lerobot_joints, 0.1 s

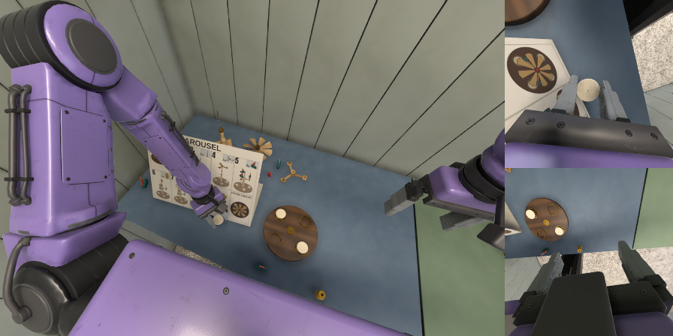R joints 151 74 56 134 -21 -121 98, 338 -258 354, 0 0 -100, 0 -100 0, 94. L joints 134 15 2 135 14 -15 41, 286 197 72, -19 -28 -94, -83 56 0, 37. Torso joints 826. Base. Head 17 56. Camera 118 20 709, 54 16 -83, 29 -96 0
{"right_j1.pos": 151.0, "right_j2.pos": 74.2, "right_j3.pos": 55.6, "right_j4.pos": 133.8, "right_j5.pos": -20.7, "right_j6.pos": -121.1, "right_j7.pos": 98.2, "right_grip.pos": 100, "left_j1.pos": 134.4, "left_j2.pos": 14.8, "left_j3.pos": 2.3, "left_j4.pos": 134.6, "left_j5.pos": 14.3, "left_j6.pos": -14.7, "left_j7.pos": 41.3, "left_grip.pos": 39, "t1.pos": 825.5, "forward.pos": 0.0, "left.pos": 0.0, "turn_left.pos": 0.0, "pan.pos": 17.0, "tilt.pos": 56.0}

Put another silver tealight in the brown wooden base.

{"right_j1.pos": 151.0, "right_j2.pos": 74.3, "right_j3.pos": 55.6, "right_j4.pos": 133.8, "right_j5.pos": -20.7, "right_j6.pos": -121.1, "right_j7.pos": 98.2, "right_grip.pos": 100, "left_j1.pos": 131.9, "left_j2.pos": 10.9, "left_j3.pos": 13.3, "left_j4.pos": 136.0, "left_j5.pos": 22.8, "left_j6.pos": -5.1, "left_j7.pos": 50.1, "left_grip.pos": 34, "t1.pos": 825.6, "forward.pos": 0.0, "left.pos": 0.0, "turn_left.pos": 0.0, "pan.pos": 17.0, "tilt.pos": 56.0}
